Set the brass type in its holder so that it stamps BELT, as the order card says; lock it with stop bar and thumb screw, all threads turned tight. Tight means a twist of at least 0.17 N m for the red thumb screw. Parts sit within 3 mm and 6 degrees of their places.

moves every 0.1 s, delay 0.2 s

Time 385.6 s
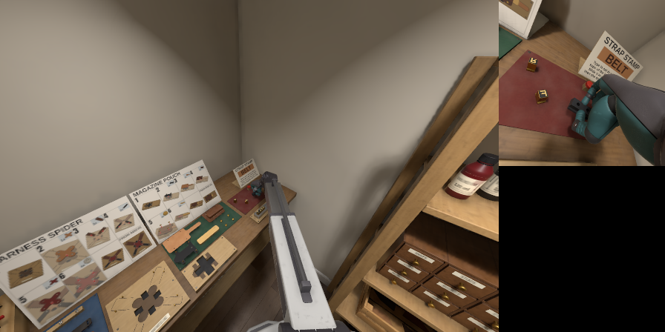C534 R516695453500600500444500583000t517534605i519560604m507532573r492528567l483530558e534643407

R553502481499485500500
R544503485499487500500m500501498r500500497l501500499
R531503490499491500500
R517503495499495500500
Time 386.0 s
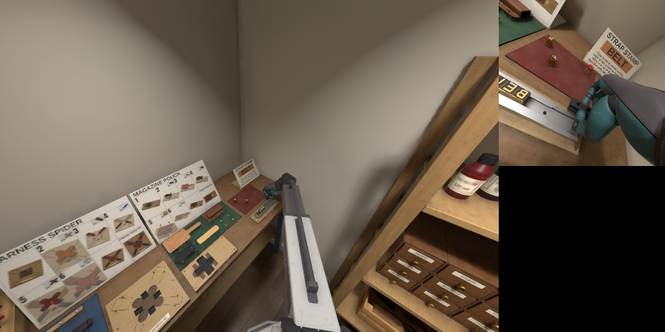C534 R537696445500600500428500569000t517534605i519560604m507532571r492528565l483531557e555643404

R505501498
hold
hold
R500501501498504501500
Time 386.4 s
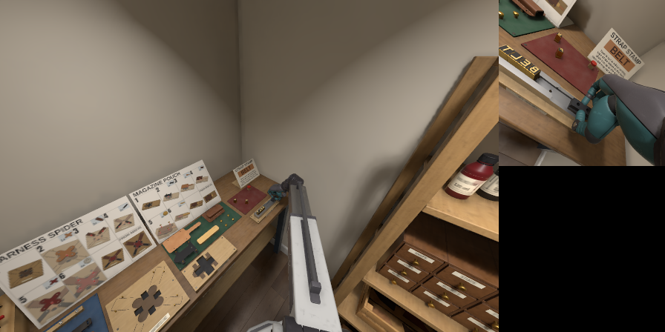C534 R541696444500600500425500566000t517534605i519560604m507533570r492528564l483531556e559644404

R499504502496508502500
R497507503497506502500
R496509504
R498507502
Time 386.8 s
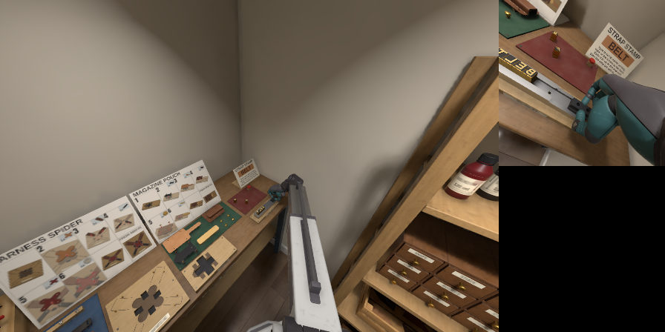C534 R540698444498600496430501571000t517534605i519560604m507533570r492528564l483531556e559645405

R500504500
hold
R500502500
hold
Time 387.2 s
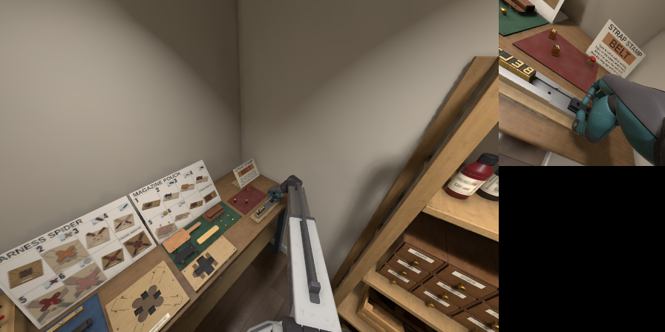C534 R540700445497600496430501571000t517534604i519560604m507533570r492528564l483531556e558647405

hold
R492501491
R485501482t501506497i501494497l500500501
R487500485t500502499i500498499r500500499
R493499494t500499500i500501500r501500500l501500500
R498499499r500500499l501500500
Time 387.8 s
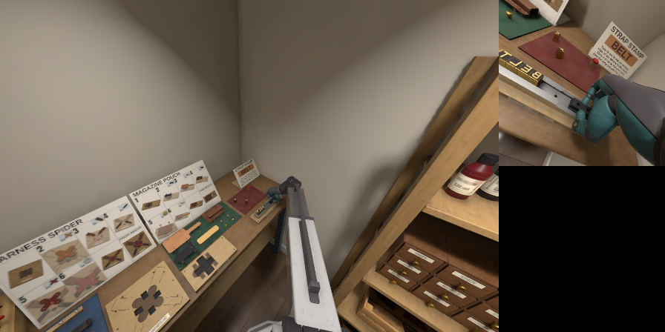C534 R536700440497600496430501571000t517534604i519560605m507533570r492528564l483531556e555647400

Rt500499500i500501500r499500500
Rt500499500r499500500
Rt500496500i499503500
Rt500493499i499507500m500500505r500500503l500500505
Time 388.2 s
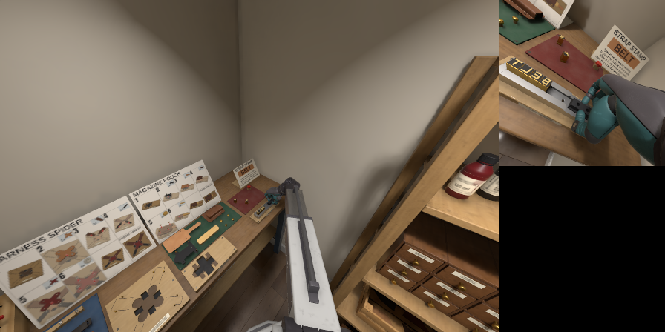C534 R535699439497600496430501571000t517533605i518562605m507533570r492528565l484531556e554646400

Rm500500508r500500505l499500505
Rt500498499m500501512r499502508l499501510
R502500503i500501500m499502510r499501506l499501506
R510498512502496499500m499503508
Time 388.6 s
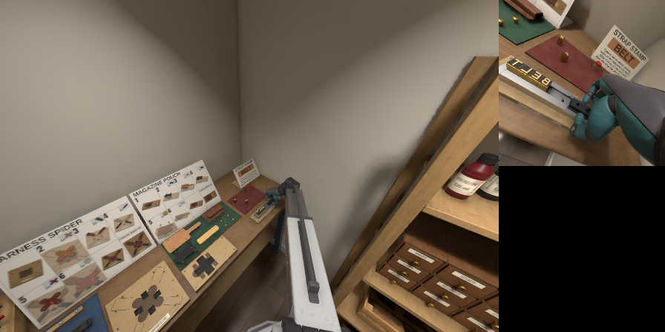C534 R535699439497600496430501571009t517526604i517569605m507533578r492528570l483531561e554646400

R518497519504493498500m500501503r500501503l500500505
R522499510503495498500i500499500m500501503r500502504l500500505
R519502495501498499500m500501502r500501502
R505503484r500501502l500501502
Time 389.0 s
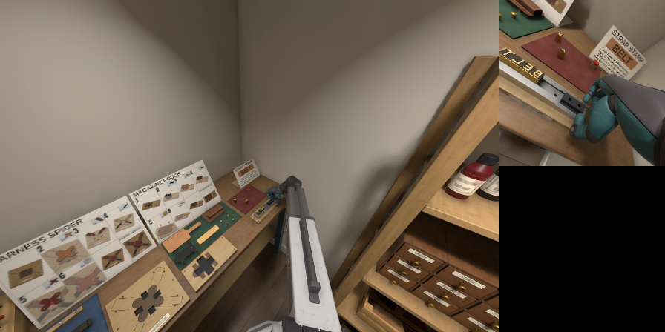C534 R541699444499600499426500567010t517527604i518569605m506535584r491530575l482531567e560646405

R489502480m500501501l500501502
R481501479m500501501
R481501480
R486501485
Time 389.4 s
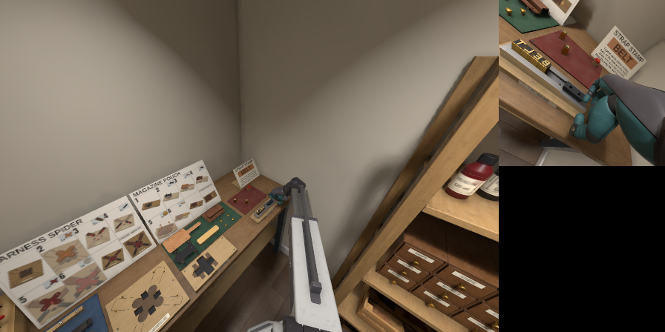C534 R541699438500600500425500566010t517527604i518568605m506536586r491531578l482532570e558646397

R491500491
R496500497
hold
hold
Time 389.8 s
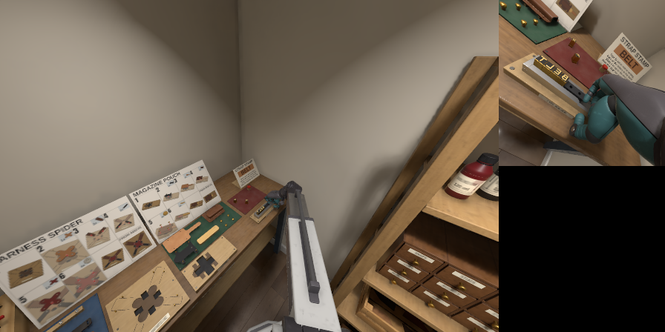C534 R536700432500600500425500566010t517527604i517569605m506536587r491531578l482532570e554646392

R499492500t500498500i500502500
R499483500t500496501i500504500
R498480502i499505500
R497481505i500502500
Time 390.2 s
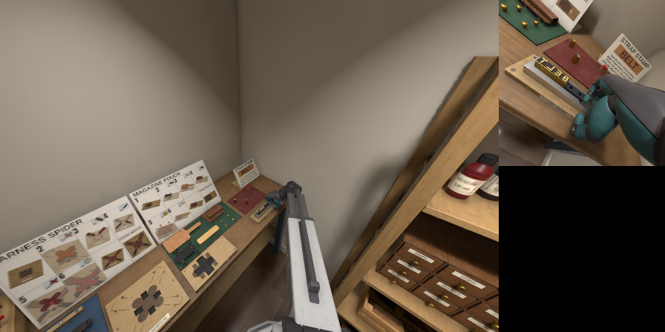C534 R536697432500600500425500566011t517526604i517569605m506536587r491531578l482532570e554643392

R494489509t500499500
R491496513
R484500523
R477500532
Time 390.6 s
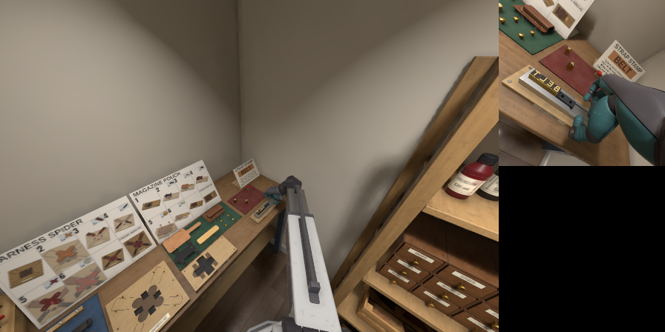C534 R533691435500600500425500566016t517523604i517572605m506536587r491531578l482532570e552639395

R472500537
R471500538
R471501539
R471501539
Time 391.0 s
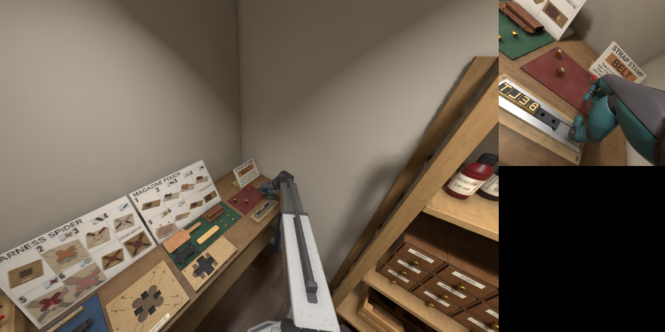C534 R524691448500600499425501566016t517523604i517572605m506536587r491531578l482532570e543639410

R471500538
R471501538
R472503537
R474505535
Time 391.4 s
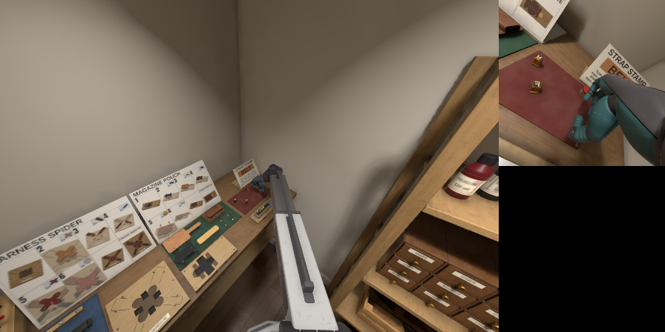C534 R512691464500600499425501566016t517523604i517572605m506536587r491531578l482532570e532640426

R479507528
R485507520
R493504510
R498501503
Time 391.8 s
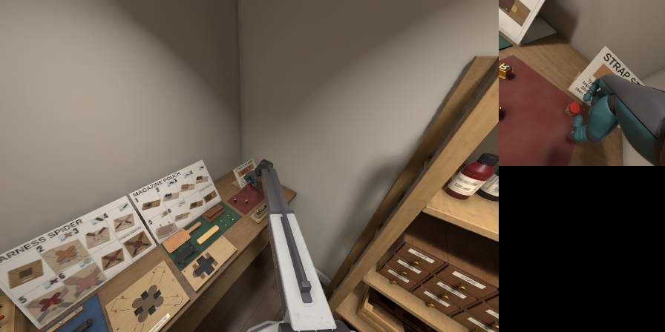C534 R502693477500600499425501566016t517523604i517572605m506536587r491531578l482532570e525642438

hold
R500500500500499500500
hold
hold
hold
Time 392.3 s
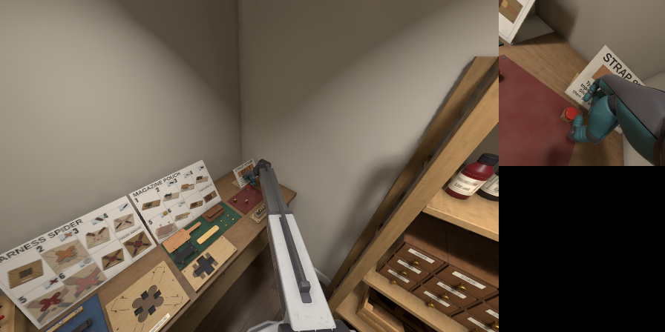C534 R500694479500600500425500566016t517523604i517572605m506536587r491531578l482532570e524642439

hold
R501499500
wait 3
R500508496
R500516493501501500500t500502500i500498500
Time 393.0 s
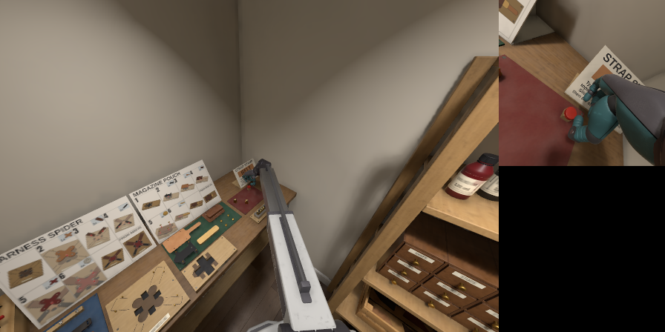C534 R501694479500600500425500566016t517523604i517572605m506536587r491531578l482532570e524642439

R500520495t500505500i500495500
R501518499
R501512500i500495500
Rt500502499i500495499
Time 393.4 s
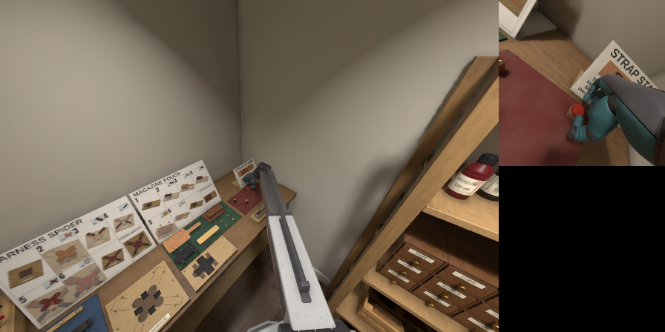C534 R501701477500600500425500566010t517527604i517569605m506536587r491531578l482532570e524649437

Rt500502500i501495499
Rt500499500i500499500
Rt500501499i500497499m500500499r500500498l501500499
Rt501505497i501495497m500498496r500499496l501500497
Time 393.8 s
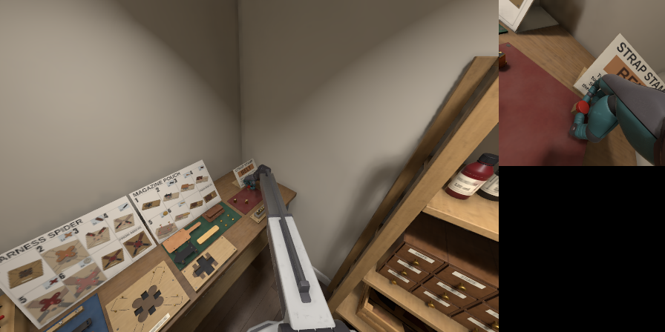C534 R501702477500600500425500566007t517528604i518565605m506536587r491531578l482532570e524650437

Rt501507497i502492496l502499496
Rm500498496r500499496l502499496
Rt500508498i501491496m500498496r500499496l502500496
Rm500498496r500499496l501499496
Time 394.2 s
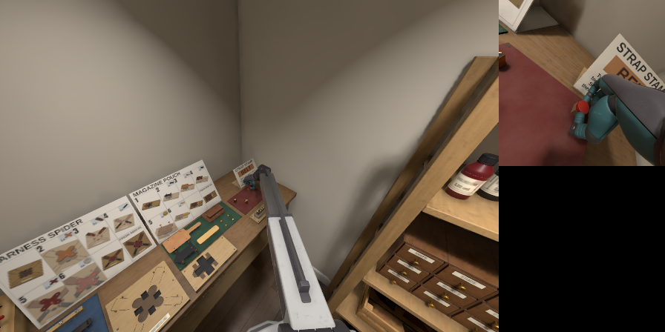C534 R501702477500600500425500566005t518529603i518564604m506535584r492530575l483531567e524650437

R500499500m500499496r500499496l501499496
R500492500t501507497m500499496r500499496l501499496
R500485500m500499496r500499496
R500480500m500499496r500499496l500500498
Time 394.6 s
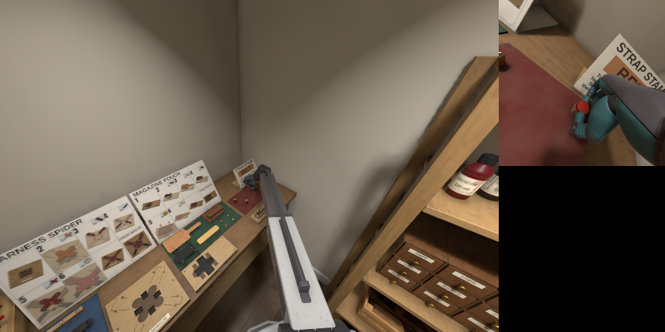C534 R501702477500600500425500566003t517530604i518564605m507533579r492529571l484530562e524649436

R500480500m500499496r500499496
R502479498499500500500
R504480495m500500497r500500496l500501499
R506488491
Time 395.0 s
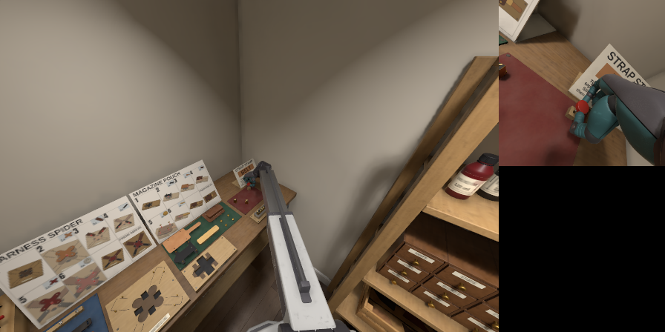C534 R501693477500600500425500566003t518530604i518564605m507532574r492528568l483530559e525641436

R509496486
R516499476m500501498r500501497l501501500
R523500466
R528500459
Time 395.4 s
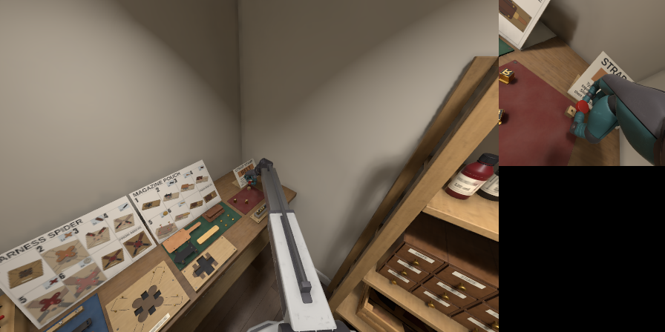C534 R504689472500600500425500566003t518530604i518564605m507532572r492528565l483531557e528638430

R528500457
R529500455
R528500456
R528502457
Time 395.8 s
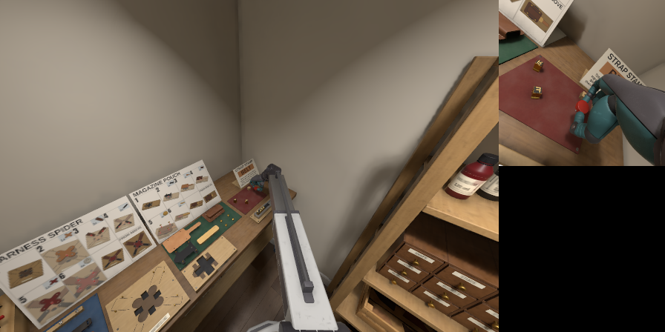C534 R517689452500600501425499566003t518530604i518564605m507533570r492529564l483531556e538638411

R526505461
R521506469
R515505478
R507503488
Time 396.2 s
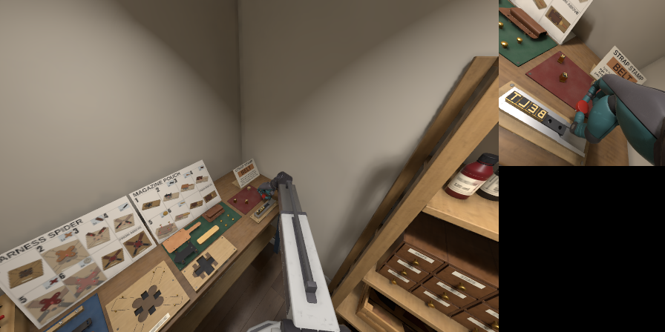C534 R526690437500600501425499566003t518530604i518564605m507533570r492529564l483531556e547639395

hold
hold
hold
hold
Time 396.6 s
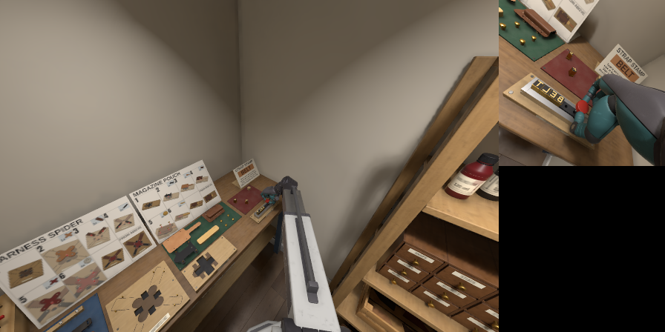C534 R529691432500600500425500566003t518530604i518564605m507533570r492529564l483531556e549639392

R501501501
R501502501499499500500
R501503502498500501500
R501503502498500501500
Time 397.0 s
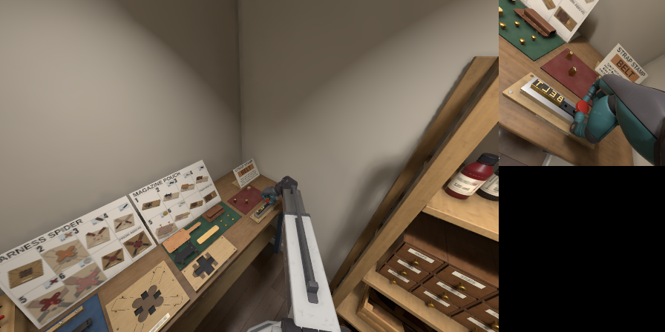C534 R529692432500600499425500566003t518530604i518564605m507533570r492529564l483531556e549640393

R501503502498500501500
R500504501
R500506500
R500506500
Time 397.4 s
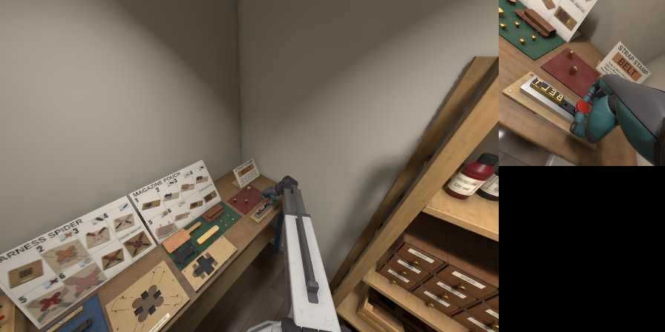C534 R530693433499600497425501566003t518530604i518564605m507533570r492529564l483531556e550641395

R500506501
R500506501
R500506501
R500505500
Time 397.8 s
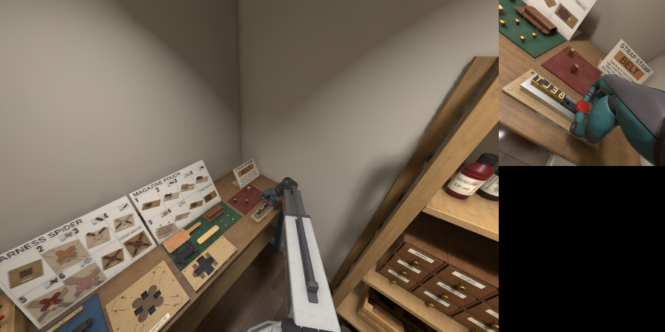C534 R530696433499600497425501566003t518530604i518564605m507533570r492529564l483531556e550643395

R500505500
R500505501
hold
Rt499507496
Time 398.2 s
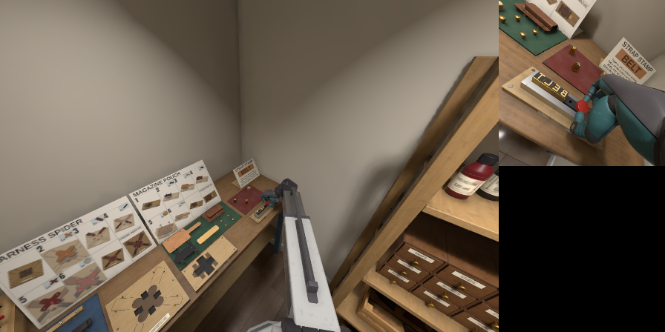C534 R530698433498600497425501566003t518530604i518564605m507533570r492529564l483531556e550645395

R500500501
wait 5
R501501501t500504498i501495498r500500499
Rt500501500i500499500r500500499l500500501
Rt500499500i500501500r499500500l499500500
Rr499500500l501500500
Rt500498500i500501500r500500499l501500500
Rr501500500l501500500
Rt499497500i499502500
hold
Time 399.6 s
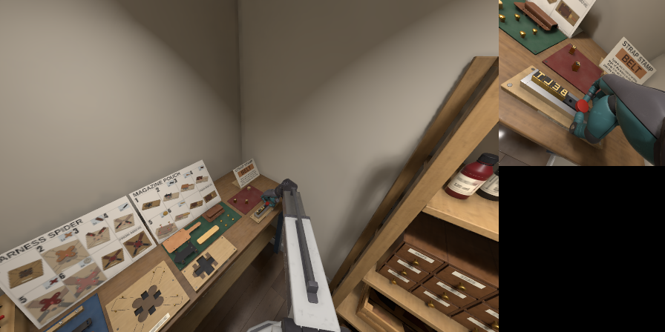C534 R530698433499600497425501566006t519528604i518566605m507533570r492529564l483531556e550645395

R500499496501500499500t500499500i500501500
R500496487502500499500m500501508r499500504l500500502
R501496487503500499500t500501500m500502509r499499506l499500509
R505498500m500502508
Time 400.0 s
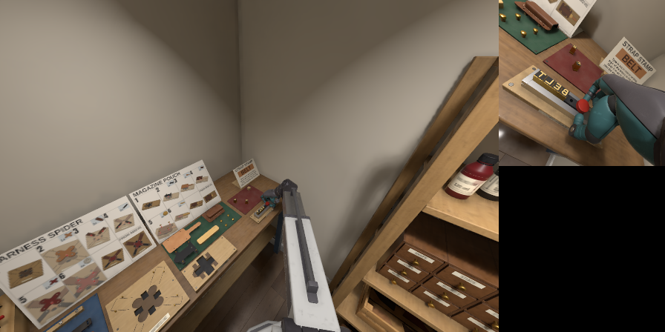C534 R530697431499600498425501566010t518527604i517571606m507533572r493529565l483531556e550644392

R511500510m500501505r500500503
R519501510i501493498r500501502
R514501509i501492497l501500502
R492500512i501491497r500501501
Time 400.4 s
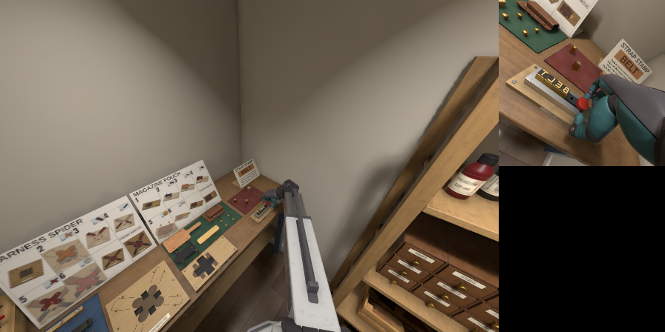C534 R534697432500600500425500566011t518527604i517573607m507534580r492529572l482531564e553644393

R477500510
R480500499i500501500m500501502r499501502l500501502
R486499490i499503501m500501503r499501502l500501502
R485498490r499501502l500501502
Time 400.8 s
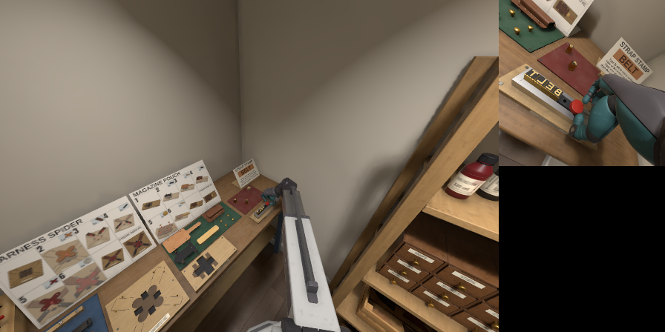C534 R529697435500600500425500566010t516525605i518565604m507534581r492530573l482531566e548644395

R489499491m500501502r500501502l500500502
R505501489t502504497
R518502492
R518501503t500501499m499500502l500501502
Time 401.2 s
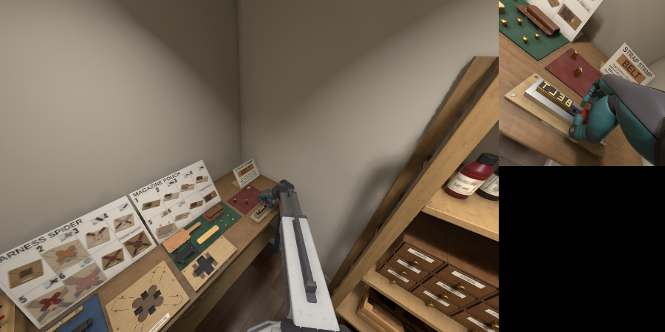C534 R527697430500600500425500566010t518527604i517568605m507536584r492531576l482532568e547644390

R515501511t499499501r500500501
R521502511
R514502510i501494499
R492501512i501493498
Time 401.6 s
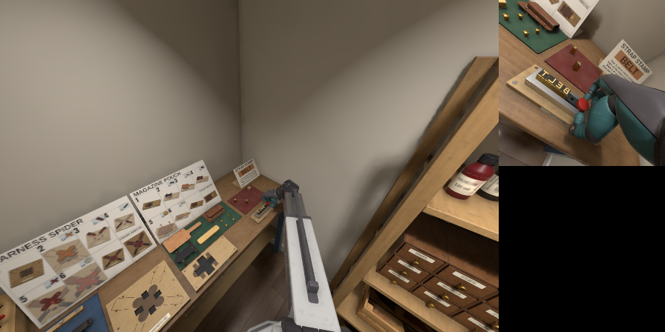C534 R534697432500600500425500566012t518527604i517573606m506536586r492531578l482532570e553644393

R477500510i501497499
R480500499i499500500m500501501
R487499490i500501501
R484498490500500500500
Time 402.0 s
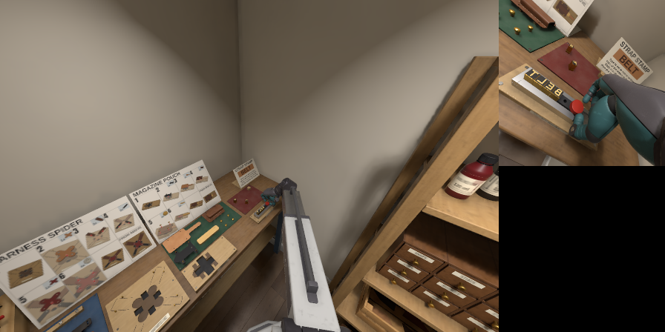C534 R529697435500600500425500566011t515525605i518567605m506536586r492531578l482532570e549644395

R488498491t504502499
R505500488t502504498
R519502491t501503498
R518502503t500501499
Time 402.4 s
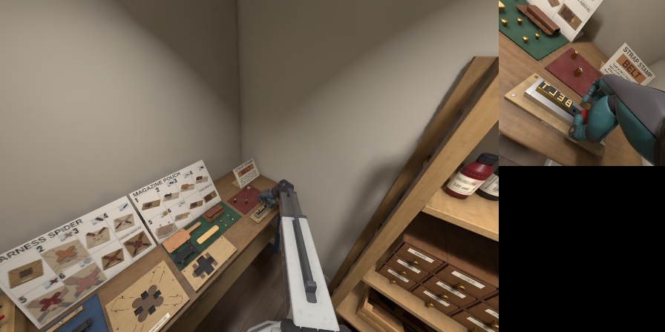C534 R528697429500600500425500566010t518527604i518568606m506536587r492531578l482532570e547644390

R515502512t499500500
R520502512i499497498
R514502509i499494498
R492501512i500493497
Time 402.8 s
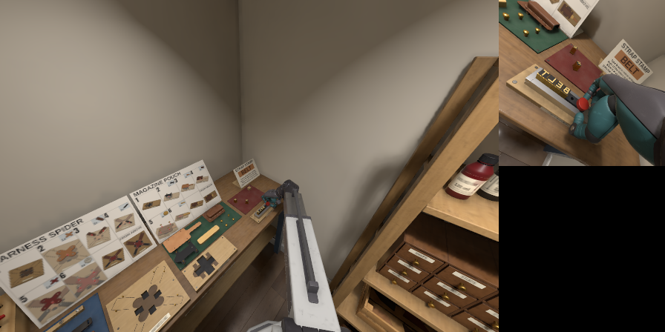C534 R535697433500600500425500566011t518528604i517572606m506536587r492531578l482532570e553644393

R477500510i500497499
R480500499i500499500l501500501
R487499490i500501501
R484498490
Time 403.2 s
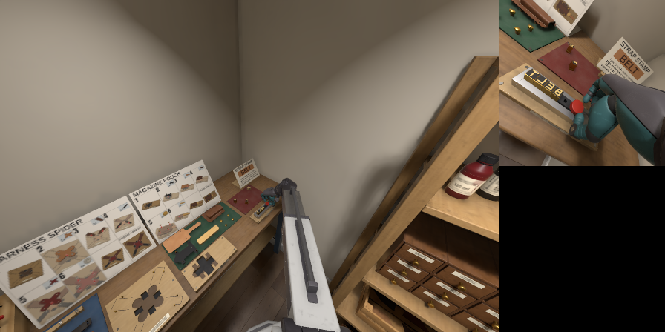C534 R528697434500600500425500566011t514526605i518568605m506536587r492531578l482532570e548644395

R488498491t504502499
R505500489
R518502492t501503498
R517502503t500500499
